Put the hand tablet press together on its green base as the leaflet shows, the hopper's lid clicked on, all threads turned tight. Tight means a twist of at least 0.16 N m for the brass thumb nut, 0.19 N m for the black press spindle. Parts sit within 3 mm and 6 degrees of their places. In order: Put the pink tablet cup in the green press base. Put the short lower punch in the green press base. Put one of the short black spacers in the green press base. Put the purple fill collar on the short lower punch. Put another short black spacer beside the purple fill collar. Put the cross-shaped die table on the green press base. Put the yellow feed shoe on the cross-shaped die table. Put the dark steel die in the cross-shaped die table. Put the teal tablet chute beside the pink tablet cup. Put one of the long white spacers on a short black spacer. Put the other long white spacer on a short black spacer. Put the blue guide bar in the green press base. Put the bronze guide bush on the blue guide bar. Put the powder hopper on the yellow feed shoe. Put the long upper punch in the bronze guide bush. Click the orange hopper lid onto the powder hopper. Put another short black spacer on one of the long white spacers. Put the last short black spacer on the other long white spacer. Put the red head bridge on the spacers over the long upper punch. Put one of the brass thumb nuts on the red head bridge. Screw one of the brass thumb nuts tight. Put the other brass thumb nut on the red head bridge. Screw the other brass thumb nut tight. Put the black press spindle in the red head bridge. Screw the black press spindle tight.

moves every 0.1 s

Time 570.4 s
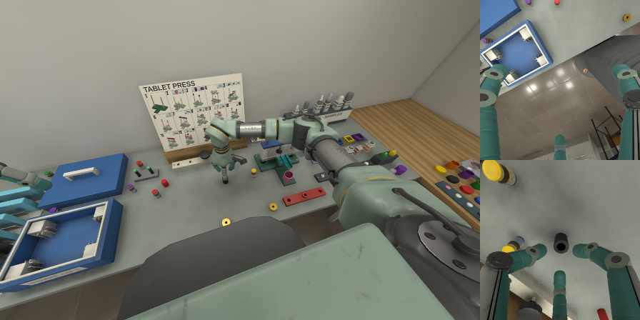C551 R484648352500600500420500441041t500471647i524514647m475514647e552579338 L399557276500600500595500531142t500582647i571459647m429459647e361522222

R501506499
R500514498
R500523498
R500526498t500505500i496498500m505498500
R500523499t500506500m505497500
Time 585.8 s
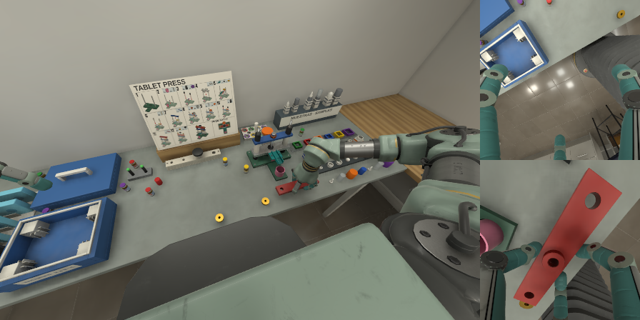C551 R566654339500600500531500405047t500465647i526516645m476515645e621564307 L398557276500600500595500531142t500582647i571459647m429459647e360522222

R491428514i499491499m501491499
R487427522500499500500
R483430530
R479435538
R476441545
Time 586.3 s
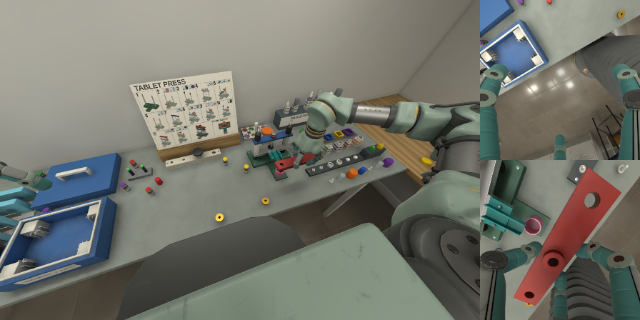C551 R561625349500600500532500405047t500464647i526515646m476515646e618553312 L398557277500600500595500531142t500582647i571459647m429459647e360522223

R472451552
R469460556
R470471555
R472480550501499500500
R479489538
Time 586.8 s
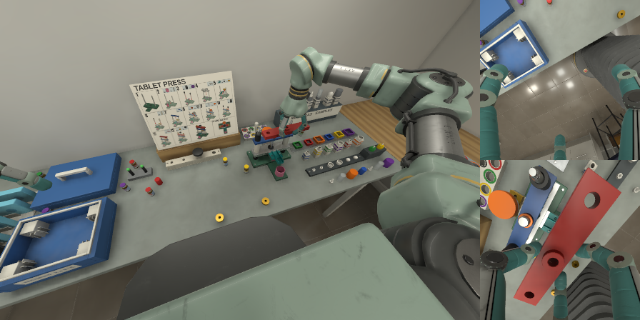C551 R547606375500600499532499405047t500464647i526515646m476515646e599545328 L398557276500600500595500531142t500582647i571459647m429459647e361522222

R485494527
R494497513
hold
R501498499
hold
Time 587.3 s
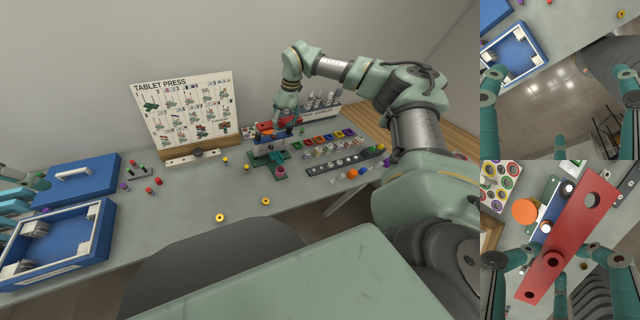C551 R543605383500600500533500406047t500464647i526515646m476515646e592544332 L399557276500600500595500531142t500582647i571459647m429459647e361522222

hold
R498501506
R495505512
R494507515500501500500
R495508513
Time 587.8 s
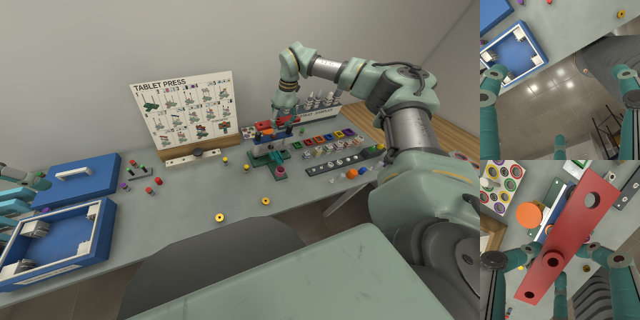C551 R541607387500600500533500405047t500464647i526515646m476515646e588545334 L398557276500600500595500531142t500582647i571459647m429459647e361522222

R497509508
R499511502
R501514498
R501516498
R501516498
